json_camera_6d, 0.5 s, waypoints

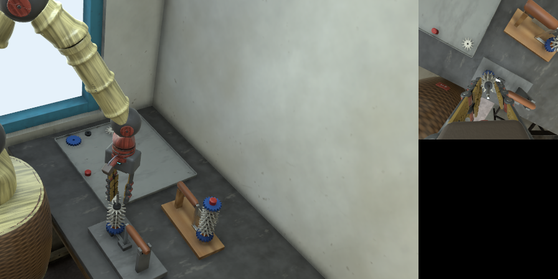R -270 166 1517, -17 77 62, 92 35 -18, 33. Base. Camera 1295, 17 -77 -62
{"arm": {"position": [-0.270, 0.166, 1.517], "rotation": [0.357, -0.535, 0.766, 0.918, 0.353, -0.182], "gripper": 0.033}, "base": [0.000, 0.000, 0.000]}

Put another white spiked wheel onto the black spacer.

{"arm": {"position": [-0.294, 0.064, 1.684], "rotation": [0.085, -0.604, 0.792, 0.981, 0.191, 0.041], "gripper": 0.064}, "base": [0.000, 0.000, 0.000]}
